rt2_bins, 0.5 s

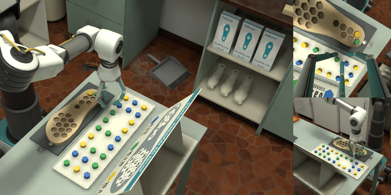R 440 53 44, -1 0 -100, 7 100 0, 32, tips 0 -22 199, 19 11 199, -20 11 200. Camera 979 -755 1143, -29 61 -74, 86 51 9

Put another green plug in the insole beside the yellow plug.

0 143 123 122 128 127 124 209 128 128 128 128 128 128 128 128 128
